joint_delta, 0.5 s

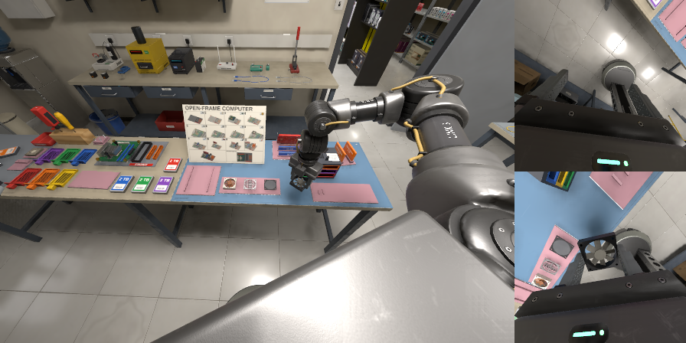R joints 93 53 -110 117 -74 -7 37, 436 -355 145, 1 0 -100, -90 -44 -1, 59. L joints -30 139 34 103 -73 38 136, 473 414 440, 0 0 -100, 0 -100 0, 110. Torso joints 872. Base. Camera 116 -32 704, 60 -25 -76, -39 -92 0

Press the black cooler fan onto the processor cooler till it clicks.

R500494501495499502501490 L499499498497500500496500 B585508603
